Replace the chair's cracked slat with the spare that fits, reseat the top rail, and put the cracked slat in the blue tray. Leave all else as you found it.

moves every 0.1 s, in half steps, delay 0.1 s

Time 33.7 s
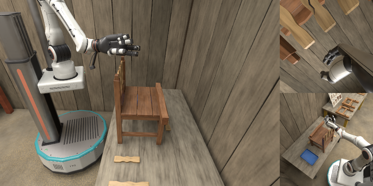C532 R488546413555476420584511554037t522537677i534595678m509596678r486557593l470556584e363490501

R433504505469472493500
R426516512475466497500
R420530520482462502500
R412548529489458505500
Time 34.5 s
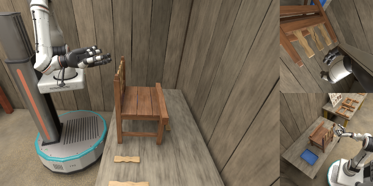C532 R456563427590467470539524589037t522537677i534595678m509596678r486557593l470556584e368491485

R479618544531460529500
R499618540531464532500
R519604535528470529500
R532580527522478525500
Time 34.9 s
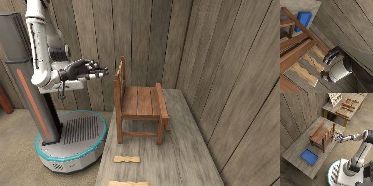C532 R453589438599491493508507599037t522537677i534595678m509596678r486557593l470556584e372498464

R536542515511490515500
R530514506
R518500503
R506498502500500503500
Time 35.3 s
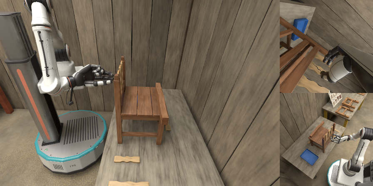C532 R460597441600499500500500600037t522537677i534595678m509596678r486557593l470556584e379503456

hold
hold
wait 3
R502502501
hold
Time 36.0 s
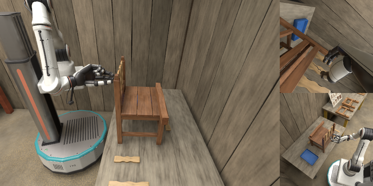C532 R460597441600500500500500600037t522537677i534595678m509596678r486557593l470556584e379503457

hold
hold
R514502498
R528506495500502500500
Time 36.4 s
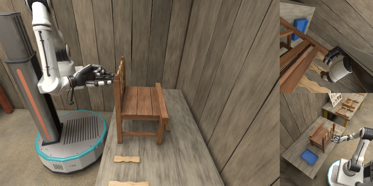C532 R461598441600500500500500600037t522537677i534595678m509596678r486557593l470556584e379503456

R539506496
R540502499
R539500500
R532498500
